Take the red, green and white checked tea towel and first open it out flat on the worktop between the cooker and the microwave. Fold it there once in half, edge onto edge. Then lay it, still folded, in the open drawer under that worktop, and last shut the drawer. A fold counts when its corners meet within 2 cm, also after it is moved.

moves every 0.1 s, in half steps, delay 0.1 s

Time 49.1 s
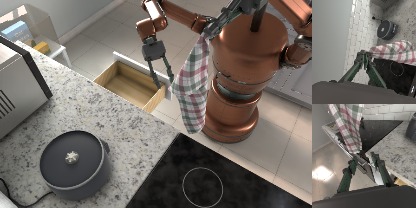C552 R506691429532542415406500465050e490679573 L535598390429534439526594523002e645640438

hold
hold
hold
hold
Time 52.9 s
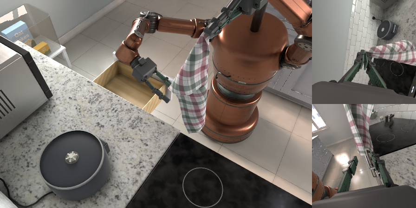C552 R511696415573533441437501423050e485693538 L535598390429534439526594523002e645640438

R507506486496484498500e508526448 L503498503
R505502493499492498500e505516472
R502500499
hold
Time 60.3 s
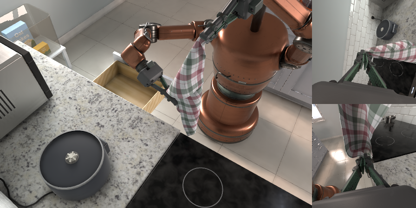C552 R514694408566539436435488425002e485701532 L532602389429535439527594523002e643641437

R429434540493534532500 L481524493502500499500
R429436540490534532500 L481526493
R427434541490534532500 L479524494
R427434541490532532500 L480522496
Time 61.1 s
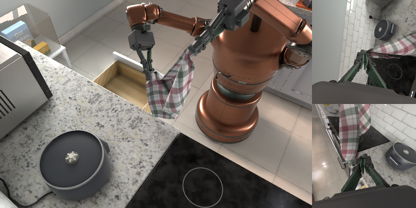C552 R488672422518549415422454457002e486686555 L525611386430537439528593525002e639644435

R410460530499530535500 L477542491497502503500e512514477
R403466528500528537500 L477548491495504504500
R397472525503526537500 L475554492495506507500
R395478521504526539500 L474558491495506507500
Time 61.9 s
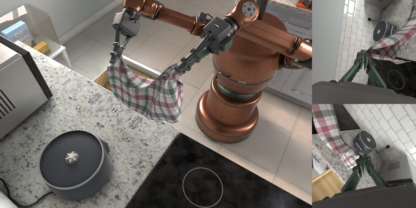C552 R453660432468546417441422479002e487683558 L515628383425530441523595519002e643653424

R392480521504526539500 L472560492495506507500
R393478523505526540500 L472558492494506508500e505532472
R395478521505526540500 L472558492494506508500
R396480520505524540500 L472560492494506508500
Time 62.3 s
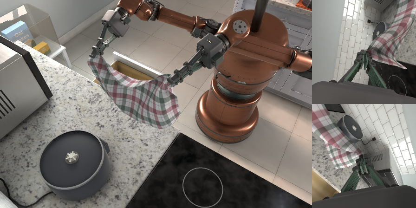C552 R434657436446539425458411484002e487683556 L510639381422524442520597515002e644659418

R405482518504522536500 L475556492495506507500
R415484517503520531500 L476550494497506505500
R436486515502516524500 L485534497497504505500
R459488511501510517500 L490520501
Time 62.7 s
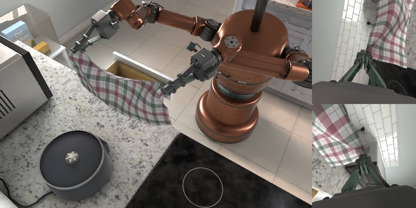C552 R416654439429528435476404486002e486684553 L505650380419519444516598511002e644666414

R481494506501506510500 L497510500498502501500
R493498504
L502500499
hold
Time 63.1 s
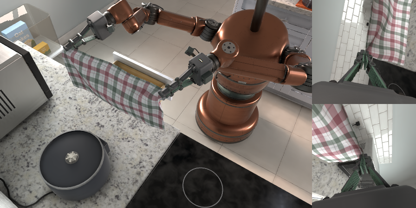C552 R411653440424522439483403486002e486685552 L504652380418518445515598510002e643669412

hold
hold
hold
L503498500498500501500
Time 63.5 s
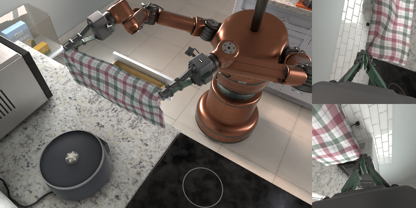C552 R411653440424522439483403486002e486685552 L504653380418518446515598510002e643669412

hold
hold
hold
hold
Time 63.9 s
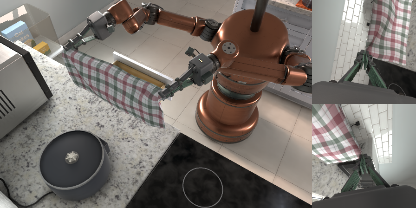C552 R411653440424522439483403486002e486685552 L504652380418517445514599510002e643669412

hold
R499498498 L499500498
R487502482 L487504482
R472508458 L472508458
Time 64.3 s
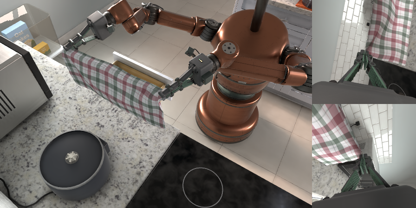C552 R411652440424522439483403486002e486685552 L504652380418517445514599510002e643669412

R445520418e510502404 L447520419
R426530389e522502363 L428530391
R429532392e531500361 L429532392
R442530413e535502375 L442530413
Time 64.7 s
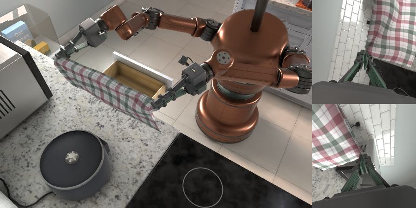C552 R402655428425523439482403485002e488685537 L496656368418518446515598510002e634673414

R454526434e540502387 L456524433
R462524443498500501500e550496389 L462522443498498501500
R484536472503498497500e519508452 L484534472502496496500
R508546509506496495500e476526531 L508550506506494492500e510518481
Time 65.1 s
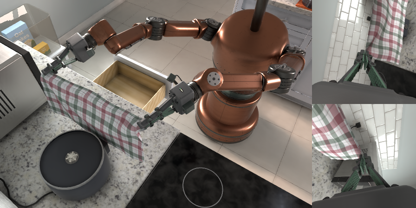C552 R393661414425523438482403486002e496685515 L486661354418518446515598510002e619678421

R525552542508494491500e448540587 L527552535508494488500e544508460
R539552561509490489500e443538609 L537554555510494487500
R552572574513484484500e449532631 L548576569513494481500
R560596586517482480500 L558600580517492477500
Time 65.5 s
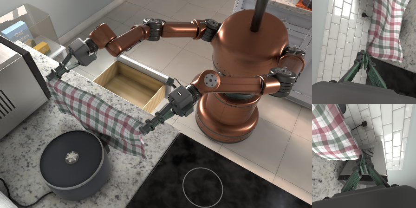C552 R396670418427529438478404481002e490691525 L489670357421525444520597514002e623681417

R565608594520480477500 L561610587519492473500
R568606595522480479500 L563608589519490473500
R565604589523482481500 L561606584520490475500e532488488
R563604583521482482500 L556604578520490475500
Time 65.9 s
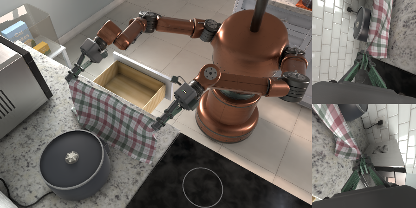C552 R406688433438543434471410469002e483695550 L499688372428540443531592525002e633681411

R556598578520484483500 L552598574520492477500
R552588574518484484500 L548590569519492479500
R546576563517486486500 L542580561516494481500
R541564554515488487500 L536566551513494484500
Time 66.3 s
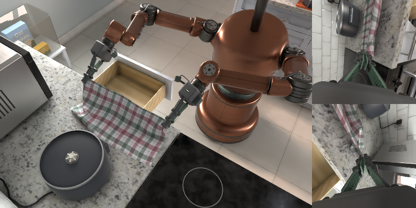C552 R416705447449555435466417456002e484696568 L508705385438555444541584537002e637680409

R531548542512492490500 L528550539511496488500
R523532530510494494500 L521534527508496491500
R513516515 L511518517
hold
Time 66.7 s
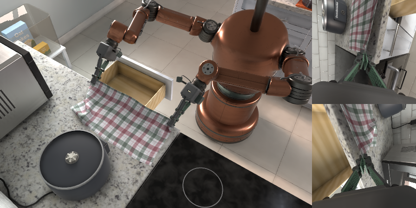C552 R421715455456563436464422448002e486695577 L513715392444563446545578543002e638681408

L503500503502500499500
hold
hold
L500498500
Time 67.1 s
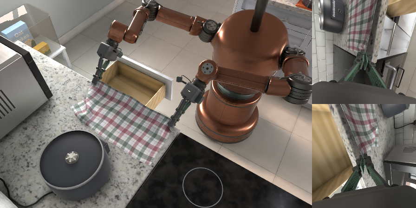C552 R422716456457564437464423447002e486695577 L514716393445564447546577544002e638681408

hold
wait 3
R500488500 L500488500
R499472498497500500500 L499474496498500501500e501482507
R496446493494500502500e500488487 L496446493497500503500
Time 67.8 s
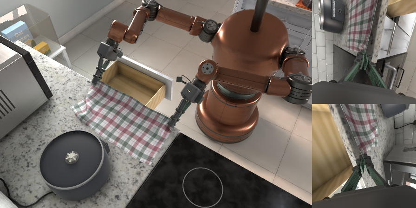C552 R422715455457564437464423447002e486695577 L514716393445564447546577544002e637681409

R494424490494500505500e499486480 L494422490495500507500
R491400484492500506500e497484469 L490400485494500508500
R489384481491500508500e496486461 L489386481492500509500
R485378476490500506500e498482454 L486378478492502509500
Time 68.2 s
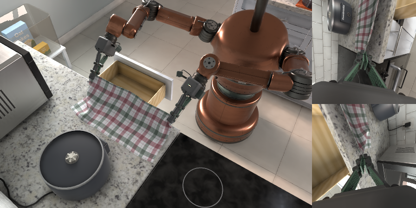C552 R421704454456561435466421449002e486693574 L512704391443561445544579542002e638676411

R482376476488500508500 L485374479491502511500
R482376473489500509500 L485376476491502511500
R481378472488502510500 L485376476489504512500
R482382473488504510500 L485384476488504513500
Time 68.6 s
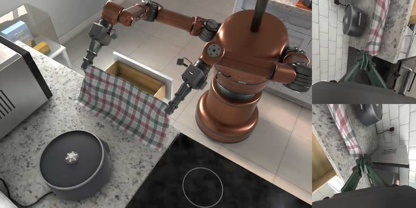C552 R418682449454555431469416455002e485689564 L509682387439555443540583538002e636669415

R484392475486508512500 L486392478486506515500e497476518
R485410476483514514500 L486412480486508517500
R485430479482520516500 L489428483483510520500
R484448482480526520500 L491448484481512524500
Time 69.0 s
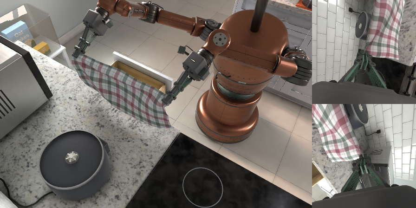C552 R414663445448547429473411462002e486686554 L507663383433546442534589530002e635665419

R487460482480528520500 L491460487479514528500
R490470485480528520500 L492470488481514527500
R492476488482524518500 L494476492483514523500
R494480492486520515500e499506498 L496482495486510517500
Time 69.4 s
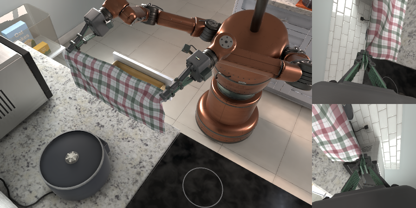C552 R412655441432532434478405477002e486687551 L505655381423528443522596517002e639668414

R496486495489514509500e499504496 L497488497489506512500
L500492500495504507500
R500496500 L502496499
hold
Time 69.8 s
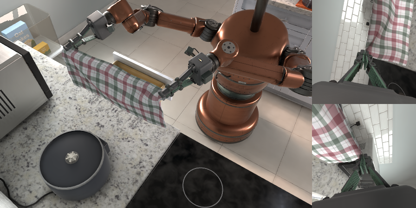C552 R411652440424523439482403486002e485688550 L504653380418518445515598510002e642672411

hold
hold
hold
hold
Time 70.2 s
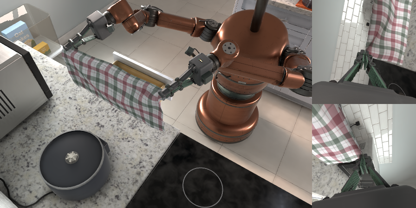C552 R411652440424523439482403486002e485688550 L504652380418518445515598510002e642672411

L503498500498500501500
hold
hold
hold
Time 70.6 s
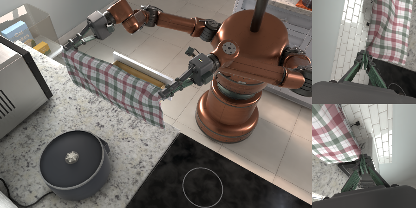C552 R411652440424523439482403486002e485688550 L504652380418517445515598510002e642672411

hold
hold
hold
hold
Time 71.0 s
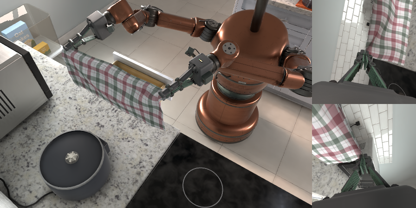C552 R411652440424523439482403486002e485688550 L504652380418517445515598510002e642672411

hold
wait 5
R482504473497506505500 L486504478
R459512443492512509500 L468510451
R435524406 L444524416e445520516
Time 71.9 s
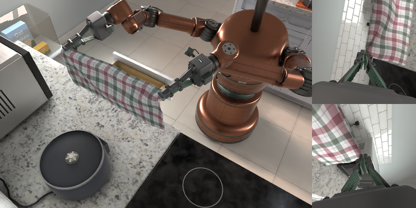C552 R409652438423521440483402487002e485688549 L503652378418517445515598509002e641672411

R422532387 L429532395
R433526402 L437526404
R453522430e533498403 L455518428
R470516452e528492431 L468516451
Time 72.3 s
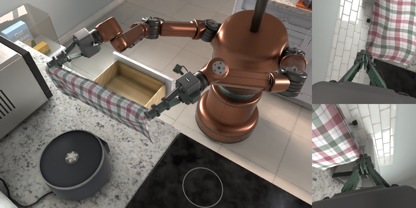C552 R397658420421519442485402489002e489690527 L491658361418518446515598510002e629676415

R475512461 L475514461
R473514462 L475518461
R472518458 L473518460
R479522466500500500500 L479516466500498500500
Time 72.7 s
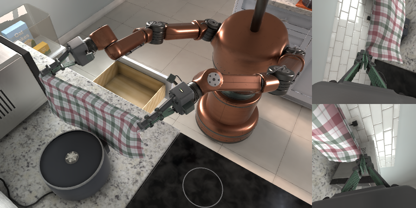C552 R392661412421518442485402490002e495689514 L486661354418518446515598510002e620680419

R497524490503498497500e514516470 L494520490503498497500
R511528517505498496500e468538533 L510526512503496495500e516512479
R519528534505496493500e445550568 L519532528505496493500e538512462
R522528539505494493500e447548574 L523534533505496493500
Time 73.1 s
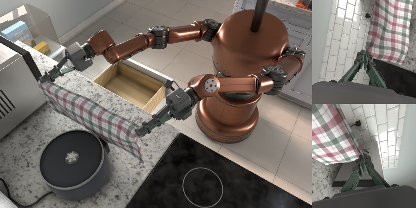C552 R391666411422521442483402487002e498691507 L485666352419520445517598512002e616682422

R524530537505492493500e456546566 L524534532506498492500
R530542545508490491500e457544576 L531544539508498488500
R547566568513486484500e452546610 L543568560513494481500
R561588590519482479500 L556594581517492477500
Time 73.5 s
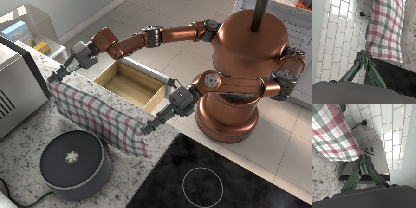C552 R396673417426527439479404483002e490700519 L490673358422527444522596516002e623683416

R570602601522478476500 L562606591519490476500
R572606599522478476500 L564608590520490475500
R569606593523478478500 L561606584520490475500
R565602589524480479500 L559602581519490476500
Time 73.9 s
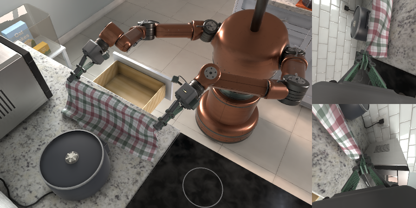C552 R407691434437543435470409469002e482707544 L500691374430543443533590528002e633684410

R561594584523480481500 L555596577517492477500e519498492
R558586577521482482500 L550586571517492480500e510494497
R553576568518484484500 L543576560516494481500
R544562557515488487500 L536560551514494485500
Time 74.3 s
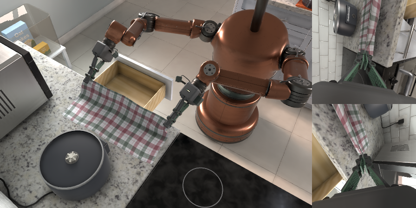C552 R417707449449556435466417455002e482708565 L510707387439556445542583538002e637684407

R535546544512490490500 L527546540511496488500
R523530530509494492500 L519530528508496491500
R513516515506496495500 L510516515
L505506506
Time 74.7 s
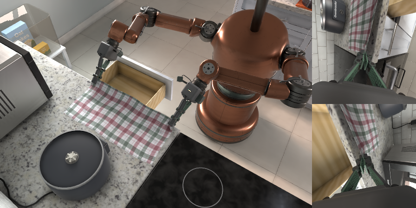C552 R422715456456563436464423448002e484705575 L514715393444564447546577544002e637685407

hold
hold
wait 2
R501498502501500502540 L501496502500500500540
R503494503501500502540 L503494503500500500540
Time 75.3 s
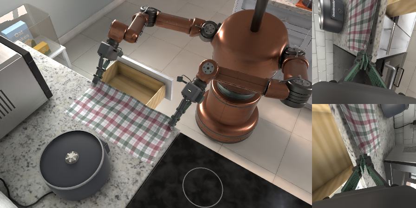C552 R422716456457564436464423447002e484705576 L514716394445564447546577544002e637685407

R504490505500500500540 L504490505500500500540
R505486506500500500535 L505486506500500500539
R508482509 L505480509
R509476511 L508476512
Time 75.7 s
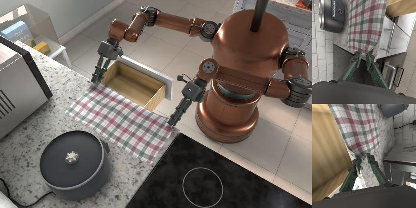C552 R423715457457564437464423447027e484704576 L515715394445564447546577544022e637684407

R513468518e509478516 L513470518
R517462523 L517466523
R522460529 L521462527
R520460530 L520458530
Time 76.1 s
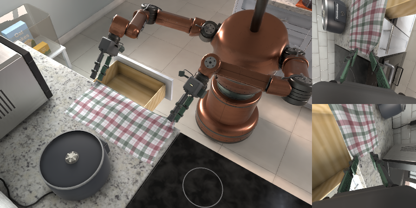C552 R425710459457564437464423447045e485701578 L516710397445564447547577544045e638681408

R518466527 L519466526
R513476518 L514476520
R508488509
hold
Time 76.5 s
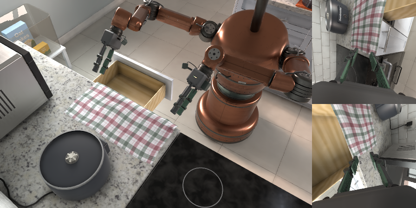C552 R428704464457564437464423447045e487698582 L520704402445564447546577544045e640678409

L501498502
hold
hold
R508498491497502497487 L500498500503498503487
R515496477495504494500 L500498500507494505500
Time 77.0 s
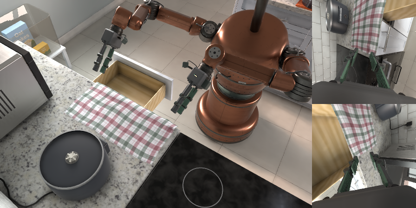C552 R428703464457564437464423447045e487697583 L520703402445564447546577544045e640678409

R528494453491510487500 L502500499513488510500e502502499
R539492432487514482500 L502500499517484514500
R554490409482520476500 L502498499523478517500
R561488396479522473500 L502498499527474522500
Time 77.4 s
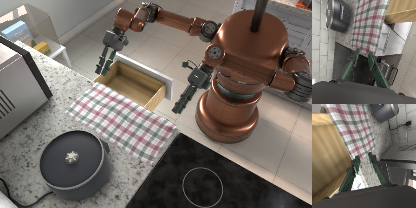C552 R432703458458564436456424452032e485700576 L520703402445565448540576552032e640678409

R566488389478524471500 L500498500528472523500
R567488388478524469500 L499498498528472523500
R569490386478524469500 L499498498529472522500
R567490385478524469500e503512390 L499498498529472522500e500508497
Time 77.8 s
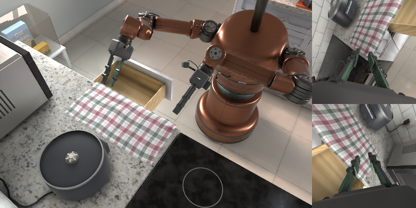C552 R443701439460563434437429469032e481705558 L520703402444566449520570569032e639680408

R567496385480522467500 L499500496532472522500
R566500383483518465500 L499502493532474522500
R566508383486514462500 L497506490534474521500
R565512382489512462500 L495508488533476520500
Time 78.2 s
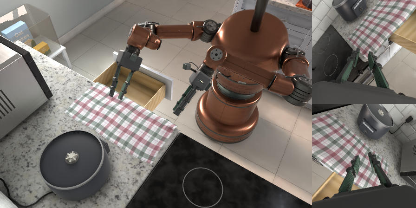C552 R455700418464563431420441487032e483707538 L519703401444568453498556583032e639682407

R565514382490512461500 L495508488534476518500
R565516382489510459500 L495506488535478520500
R566518380491510458500 L495506488535478520500
R566518383489510459500 L494508487534478521500
